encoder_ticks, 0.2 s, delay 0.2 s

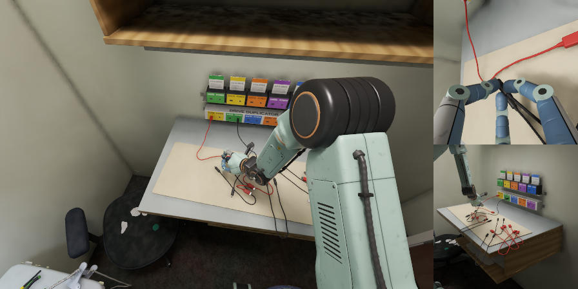R joints -16 42 121 147 40 6, 518 245 886, 55 53 -64, -46 -45 -77, 10, tips 0 -19 146, 10 -1 143, -10 -1 143. Torso joints 306. Base. Head 8 50. Camera 46 221 1555, 64 9 -77, 14 -99 0
1871,2530,3424,3718,2500,2118,10,0,-19,146,10,-1,143,-10,-1,143,306,0,0,2048,2140,2616

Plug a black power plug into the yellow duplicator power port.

1861,2497,3358,3611,2374,2314,10,0,-19,146,-9,-3,132,10,-3,131,306,0,0,2048,2140,2616
